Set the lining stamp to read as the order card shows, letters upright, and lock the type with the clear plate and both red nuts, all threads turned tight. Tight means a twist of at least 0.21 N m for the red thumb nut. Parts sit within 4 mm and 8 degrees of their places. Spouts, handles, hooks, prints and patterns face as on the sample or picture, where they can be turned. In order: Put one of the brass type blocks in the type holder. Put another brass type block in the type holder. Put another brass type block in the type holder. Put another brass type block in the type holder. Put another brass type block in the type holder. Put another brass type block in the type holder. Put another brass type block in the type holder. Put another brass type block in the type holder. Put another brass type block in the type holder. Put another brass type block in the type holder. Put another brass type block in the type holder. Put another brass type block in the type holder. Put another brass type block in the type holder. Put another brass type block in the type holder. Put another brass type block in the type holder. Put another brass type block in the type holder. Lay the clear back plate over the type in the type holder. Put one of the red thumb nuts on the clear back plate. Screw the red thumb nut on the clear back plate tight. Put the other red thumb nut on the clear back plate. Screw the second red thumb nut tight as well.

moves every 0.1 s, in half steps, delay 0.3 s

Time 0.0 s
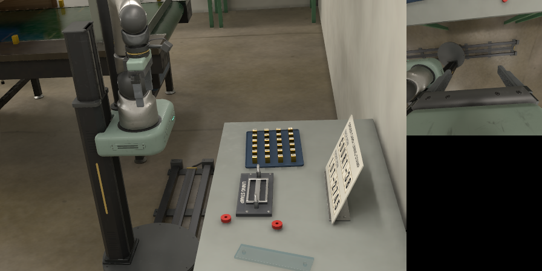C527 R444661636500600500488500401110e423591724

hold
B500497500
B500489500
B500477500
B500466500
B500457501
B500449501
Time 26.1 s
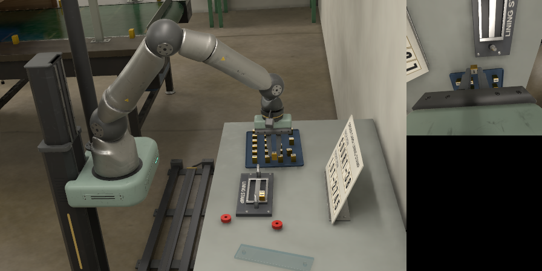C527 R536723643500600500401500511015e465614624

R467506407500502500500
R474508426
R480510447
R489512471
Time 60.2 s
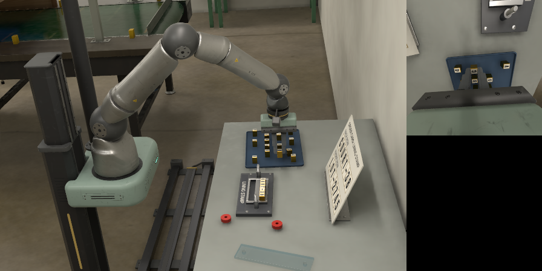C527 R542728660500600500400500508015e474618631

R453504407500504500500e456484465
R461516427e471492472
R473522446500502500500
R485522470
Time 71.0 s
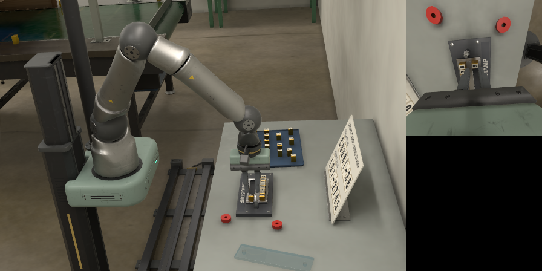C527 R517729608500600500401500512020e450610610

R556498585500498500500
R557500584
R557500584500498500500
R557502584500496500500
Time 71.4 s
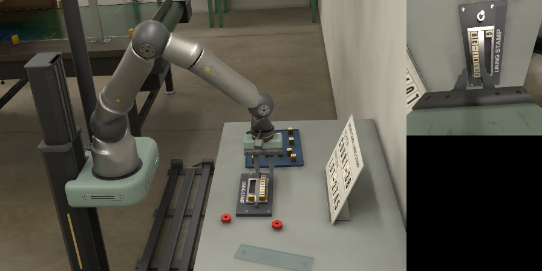C527 R527727622500600500401500512030e457611616

R557502584e550530527
R557502584501498499500
R553504579501498499500
R542510565500498500500
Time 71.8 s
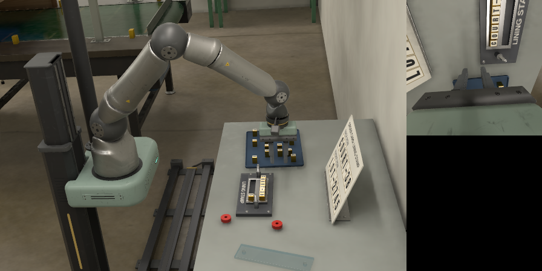C527 R542727643500600500400500509030e468616623

R531512547
R518512525
R508512509
hold
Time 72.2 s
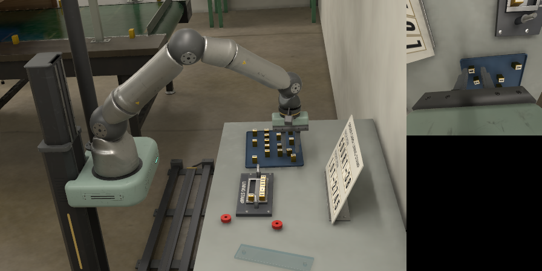C527 R552728659500600500400500508030e479623630

R500502500
hold
hold
R499514501
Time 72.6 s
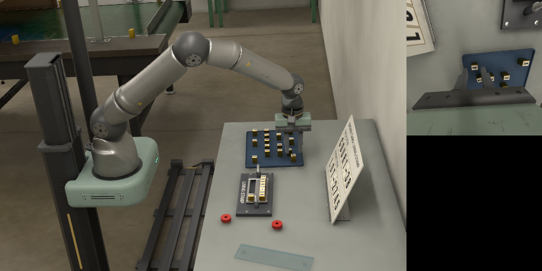C527 R554730661500600500400500508030e482626632

R499526501
R500524500
R500514500
R500508500
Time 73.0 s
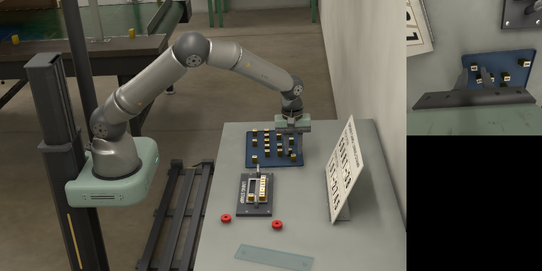C527 R554732661500600500400500508030e482626632

hold
hold
R500500500500500500470
hold
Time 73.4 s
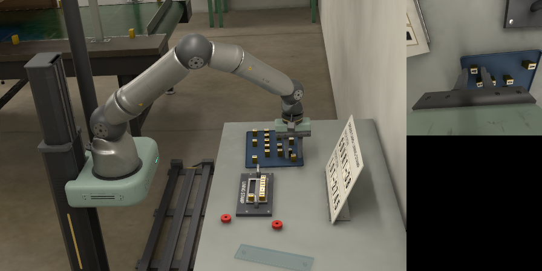C527 R554735662500600500400500508030e483628633

hold
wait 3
R499482499
R496462493e483484491
R481450474e467470479
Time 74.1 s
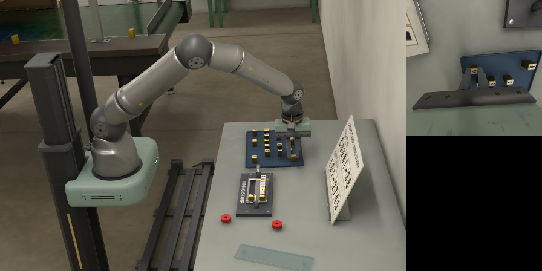C527 R554735662500600500400500508015e484628633

R464448451500502500500e451456472
R451460431
R441480418501502501500
R436494412
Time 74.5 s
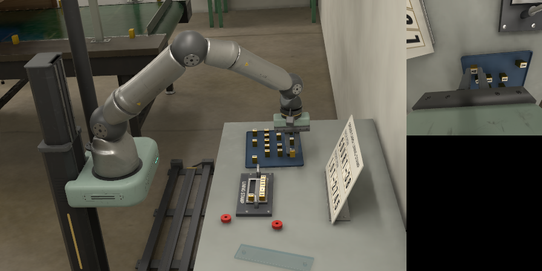C527 R552729659500600500400500508015e479624631

R436498412500502500500
R436500412500504500500e444474467
R437500411e446480466
R437502411499502501500e448482472
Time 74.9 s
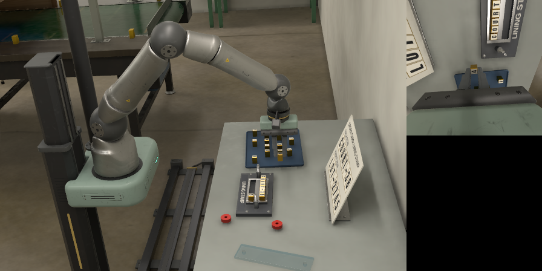C527 R539723641500600501400500509015e466614623

R439504415499502501500e453484476
R448508428e462490481
R460512447500502500500e474496484
R478512471
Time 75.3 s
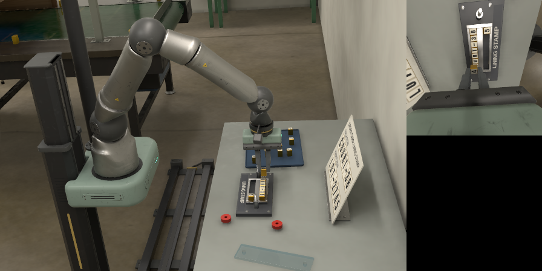C527 R525723621500600500401500512015e454609616

R492510488
R500508497
hold
R500500500
